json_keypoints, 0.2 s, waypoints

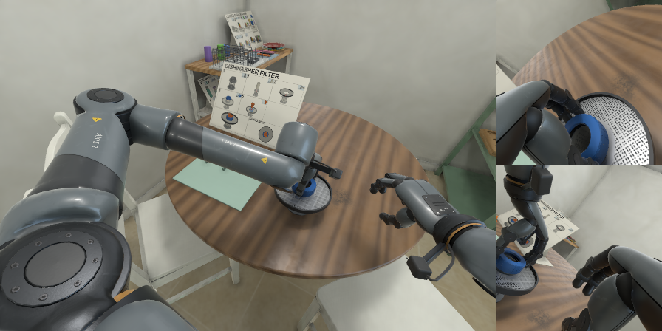R 527 -52 165, 46 31 -83, 68 48 55, 41, tips 17 18 123, 26 76 124, 6 76 124, -13 40 67. L 559 127 102, 0 0 -100, -100 1 0, 59, tips 16 -9 123, 27 -83 125, 6 -85 124, -14 -42 56. Base. Head 32 41. Camera 118 45 530, 64 40 -65, 53 -85 0
{"right": {"points": [472.4, -89.4, 264.9, 506.5, -66.8, 148.0, 548.2, -37.6, 181.7], "thumb": [16.5, 18.3, 123.1], "index": [26.2, 75.6, 124.4], "middle": [5.6, 76.0, 124.5], "ring": [-13.1, 40.3, 66.6]}, "left": {"points": [559.3, 126.7, 221.9, 519.6, 127.6, 102.0, 598.5, 126.8, 101.7], "thumb": [16.4, -8.5, 123.4], "index": [26.9, -83.0, 124.5], "middle": [5.6, -84.9, 124.4], "ring": [-13.5, -42.2, 56.3]}, "base": [0.0, 0.0, 0.000], "head": [0.562, 0.716]}

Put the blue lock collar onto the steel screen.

{"right": {"points": [474.8, -89.2, 263.7, 508.4, -66.8, 146.6, 550.5, -37.4, 180.4], "thumb": [16.6, 18.0, 123.1], "index": [25.9, 75.9, 124.4], "middle": [5.6, 76.3, 124.7], "ring": [-13.1, 40.3, 66.4]}, "left": {"points": [560.4, 127.6, 212.9, 530.7, 142.1, 93.2, 588.0, 113.7, 92.6], "thumb": [19.4, -45.5, 116.8], "index": [25.9, -67.8, 123.0], "middle": [5.6, -64.5, 120.6], "ring": [-13.4, -42.3, 56.2]}, "base": [0.0, 0.0, -0.001]}
